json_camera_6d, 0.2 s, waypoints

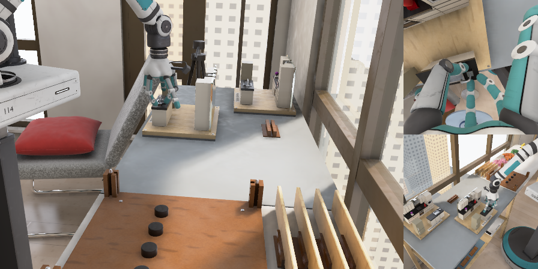R -144 -117 1394, -2 93 37, -96 8 -26, 26, tips 0 -21 146, 113 -37 129, 12 17 147, -12 17 146, -109 -35 133. Base. Camera 518, 4 -93 -37
{"arm": {"position": [-0.144, -0.117, 1.394], "rotation": [0.276, 0.365, -0.889, -0.961, 0.085, -0.263], "gripper": 0.026, "thumb": [0.000, -0.021, 0.146], "index": [0.113, -0.037, 0.129], "middle": [0.012, 0.017, 0.147], "ring": [-0.012, 0.017, 0.146], "little": [-0.109, -0.035, 0.133]}, "base": [0.000, 0.000, 0.000]}

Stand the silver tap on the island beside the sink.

{"arm": {"position": [-0.144, -0.119, 1.393], "rotation": [0.277, 0.368, -0.888, -0.960, 0.082, -0.266], "gripper": 0.026, "thumb": [0.000, -0.021, 0.146], "index": [0.113, -0.037, 0.130], "middle": [0.012, 0.017, 0.146], "ring": [-0.012, 0.017, 0.146], "little": [-0.113, -0.037, 0.129]}, "base": [0.000, 0.001, 0.000]}
